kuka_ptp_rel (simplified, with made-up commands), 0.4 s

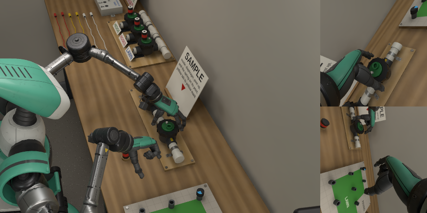R joints 117 76 -61 131 82 -87 5, 469 -250 246, 32 -39 -87, 77 64 0, 56, tips 15 -2 124, 15 95 125, 6 43 74, -10 40 66, -21 39 59. L joints 124 34 -103 93 83 -56 38, 625 40 98, -1 0 -100, -90 44 1, 96, tips 16 12 123, 24 -106 124, 6 -106 126, -10 -40 66, -21 -39 60. Torso joints 131. Base. Camera 230 -1069 1317, 22 69 -69, 96 -28 3

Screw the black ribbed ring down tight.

R: PTP_REL {A1 -0.13, A2 0.09, A3 -0.07, A4 0.09, A5 -0.08, A6 0.12, A7 0.02}
R: GRIP(57.0)
L: PTP_REL {A1 3.33, A2 -12.24, A3 -3.87, A4 -4.30, A5 -7.19, A6 -22.29, A7 46.21}
L: GRIP(95.6)
